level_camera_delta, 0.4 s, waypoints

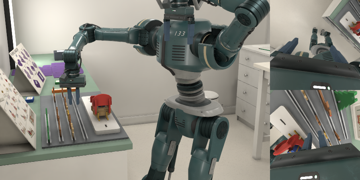R -282 495 1558, 1 100 1, -100 1 3, 22. L 160 189 1352, 0 100 0, -62 0 78, 110. Base. Camera 620, 0 27 96, 100 1 0

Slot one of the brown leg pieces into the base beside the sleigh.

R478531476499467501500 L500500500 B500500500
